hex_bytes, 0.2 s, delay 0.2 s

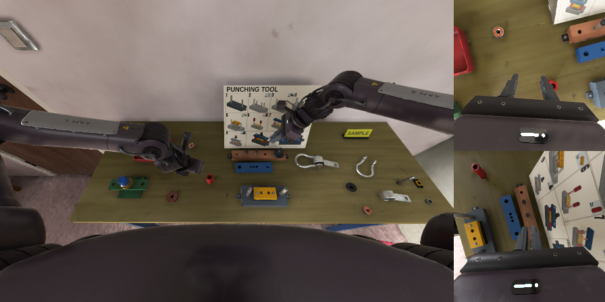R 191 498 381, -41 91 9, 20 0 98, 7. L -131 560 290, 13 92 37, 95 0 -32, 47. Base. Head 0 57. Camera 652, 0 84 54, 100 0 0

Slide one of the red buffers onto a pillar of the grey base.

7FB8007FF800800800ECB7BE91E8437AA7FE8D2925800800800800800
